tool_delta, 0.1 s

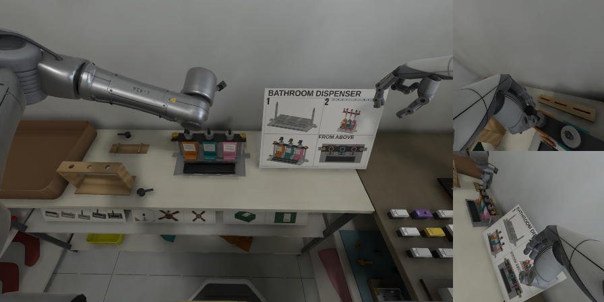R 423 325 409, 0 100 0, -55 0 83, 36, tips 14 24 134, 26 77 136, 7 77 135, -11 43 71. L -139 476 512, -1 100 4, 77 3 -64, 15, tips 16 -33 134, 26 -63 136, 7 -65 135, -12 -47 60. Base. Head 1 51. Camera 652, 0 78 63, 100 0 0

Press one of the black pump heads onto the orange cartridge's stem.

R500500500500500500501t500501500i500500500m501499500r500500500 L500500500500500499485t501480493i498510496m499510496r500500500 B500500500
